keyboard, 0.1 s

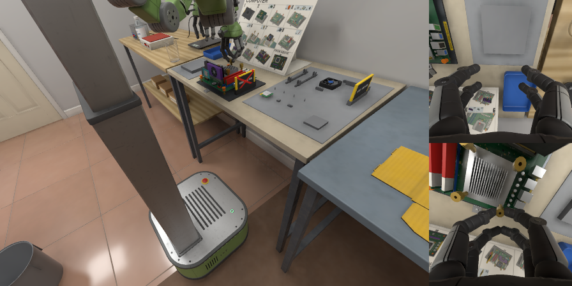R 46 320 944, 0 100 0, -83 0 55, 10, tips 19 -13 146, 18 12 146, -18 6 143, -18 -6 143. L -82 250 1113, 0 100 0, -56 0 83, 72, tips 18 44 147, 18 -44 147, -18 -44 147, -18 44 147. Base. Camera 1193, -9 66 74, 99 13 0

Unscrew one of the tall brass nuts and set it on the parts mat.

R> a3 f1 w1 q13 x10
